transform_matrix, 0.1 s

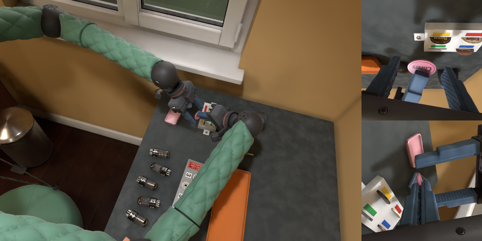R 856 -296 105, -16 80 -57, -37 49 79, 2. L 846 -277 105, 37 -49 -79, 89 44 13, 60. Camera 414 -652 906, 38 40 -83, 79 -61 6
right matrix: -0.916 -0.367 -0.162 0.856 -0.339 0.490 0.803 -0.296 -0.215 0.790 -0.573 0.105; gripper: 0.002
left matrix: -0.283 0.887 0.366 0.846 0.749 0.443 -0.494 -0.277 -0.600 0.134 -0.789 0.105; gripper: 0.060

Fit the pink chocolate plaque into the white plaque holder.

right matrix: -0.907 -0.398 -0.138 0.864 -0.354 0.540 0.764 -0.298 -0.230 0.742 -0.630 0.102; gripper: 0.003
left matrix: -0.283 0.886 0.367 0.838 0.747 0.443 -0.495 -0.268 -0.601 0.135 -0.787 0.121
